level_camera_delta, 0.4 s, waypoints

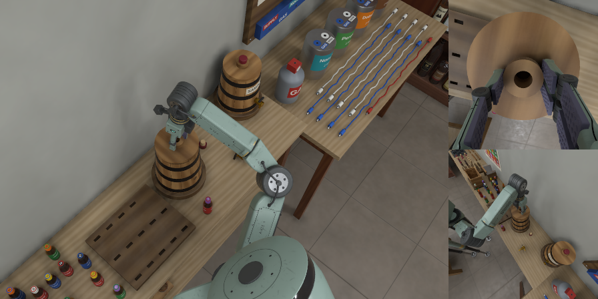R -85 1257 763, -10 99 4, 42 0 91, 46. Base. Camera 1496, 5 86 50, 100 -6 0

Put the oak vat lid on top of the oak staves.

R500508500500500500490 B500500500
